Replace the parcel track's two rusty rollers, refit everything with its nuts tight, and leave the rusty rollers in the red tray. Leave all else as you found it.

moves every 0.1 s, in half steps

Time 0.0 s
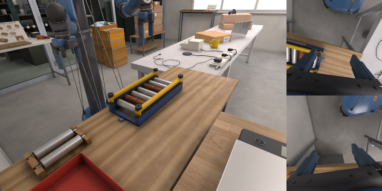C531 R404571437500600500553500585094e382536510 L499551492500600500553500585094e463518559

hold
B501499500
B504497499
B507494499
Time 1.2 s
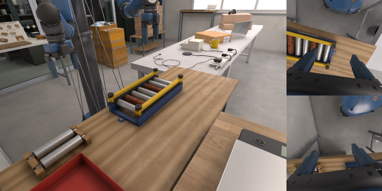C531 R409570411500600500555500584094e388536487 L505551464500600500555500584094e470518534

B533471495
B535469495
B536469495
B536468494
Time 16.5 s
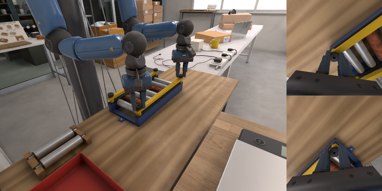C531 R489591372500600500408500461026e416535403 L542591439500600500401500484024e478535488

R501498503500390500510 L503500504500392500510
R501498503500432500508 L501500503500432500500
R501498503500476500500 L501500503500476500500
L501500503500496500500
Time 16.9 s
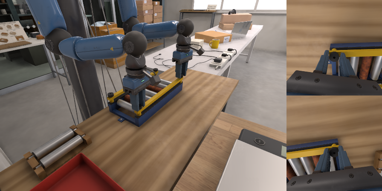C531 R489591372499600500441500419026e416535404 L542591439500600500423500436034e478535488

hold
hold
R498500499
hold
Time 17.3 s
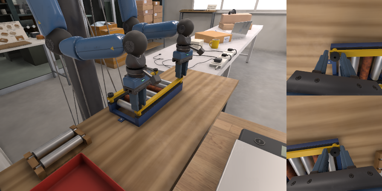C531 R490591372500600500441500419034e416535404 L542591439500600500423500436034e479535488

hold
L500498500
hold
hold
R500500500500550500500 L500500500500550500500
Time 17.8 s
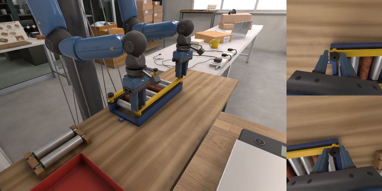C531 R489591372500600500441500419034e416535404 L542591439500600500423500436034e479535488

R500500500500600500500 L500500500500600500500
R500500500500616500500 L500500500500616500500
R500500500500616500500 L500500500500616500500
R500500500500616500500 L500500500500616500500
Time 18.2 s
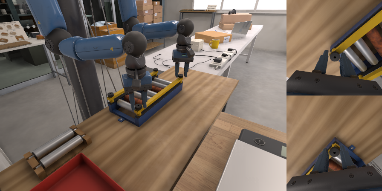C531 R490591372500600500401500488034e416535404 L542591439500600500401500513034e479535488

R500498500500618500500 L500500500500616500500
R500498500500618500500 L499500502500616500500
R500500500500616500500 L499500502500618500500
R500500500500616500500 L500500500500618500500
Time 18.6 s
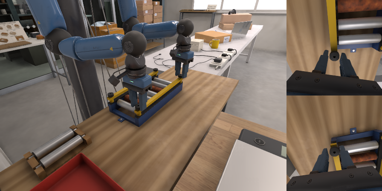C531 R490591372500600500429500570034e416535404 L542591439500600500448500585034e478535488

R500500500500616500500 L498498499500616500500
R500500500500618500500 L498498499500616500500
R499500502500618500500 L500500500502618501500
R499500502500616500500 L500500500502618501500
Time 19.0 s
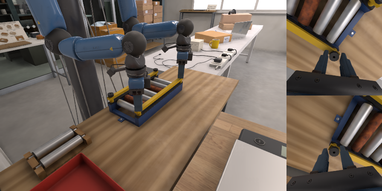C531 R490591372501600500511500599034e416535404 L542591439500600500534500594034e478535488

R500500500500616500500 L500500500500616500500
R498500499502618501500 L500500500500616500500
R500500500502618501500 L500500500500618500500
R500500500500616500500 L500500500500618500500
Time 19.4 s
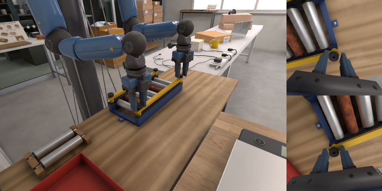C531 R490591372500600500584500554034e416535404 L542591439500600500595500532034e479535488

R500498500500616500500 L500500500500616500500
R500498500500618500500 L499500502500616500500
R500500500500618500500 L500498500500618500500
R500500500500616500500 L500500500500618500500
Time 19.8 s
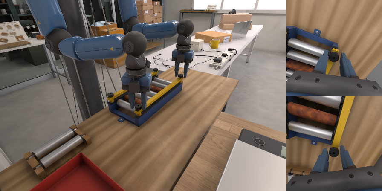C531 R490591372500600500595500468034e416535404 L542591439500600500584500446034e479535488

R500500500500616500500 L500500500500618500500
R500500500500616500500 L500500500500616500500
R500500500500618500500 L500498500500616500500
R500500500500618500500 L500500500500616500500
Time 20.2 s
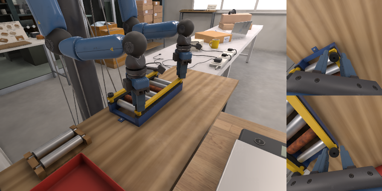C531 R490591372500600500534500406034e416535404 L542591439500600500510500401034e479535487

R500498500500608500481 L500500500500608500481
R499498502500566500500 L500500500500568500500
R499500502500514500500 L500498500500514500500
R500500500500454500500 L499498502500452500500
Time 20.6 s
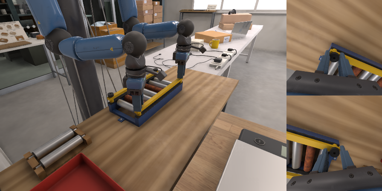C531 R490591372500600500485500401031e416535404 L542591439500600500461500408026e479535487

R500500500500406500500 L499498502500406500500
R500498500500386500500 L499498502500388500500
R500498500500382500500 L499498502500384500500
R500498500500384500500 L500498500500382500500
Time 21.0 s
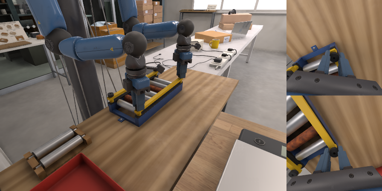C531 R489591372500600500560500420024e416535404 L542591439500600500539500408026e479535488

R500498500500384500500 L500498500500382500500
R500498500500382500500 L500498500500384500500
R500498500500384500500 L500498500500384500500
R500498500500384500500 L501498498500382500500
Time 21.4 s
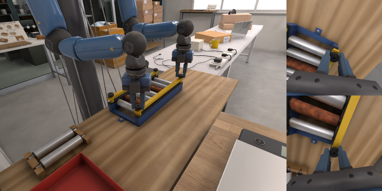C531 R489591372500600500600500497024e416535404 L542591439500600500596500473026e478535488

R503498499500382500500 L501498498500384500500
R503498499500382500500 L503498499500384500500
R503498499500384500500 L503498499500382500500
R503498499500384500500 L503498499500382500500
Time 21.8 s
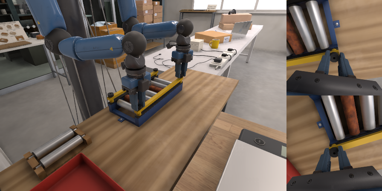C531 R489591372500600500565500576024e416535404 L541591439500600500582500558026e478535488

R503498499500382500500 L504498497500384500500
R502498501500382500500 L504498500500384500500
R502498501500384500500 L504498500500382500500
R502498501500384500500 L504498500500382500500
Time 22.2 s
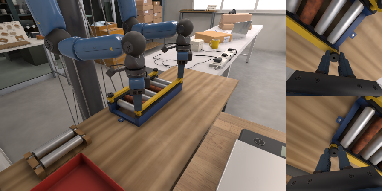C531 R489591372500600500482500598024e416535404 L541591439500600500506500600026e478535488

R502498501500382500500 L504498500500382500500
R502498501500384500500 L506498501500384500500
R502498501500384500500 L505498503500384500500
R502498501500382500500 L505498503501382498500
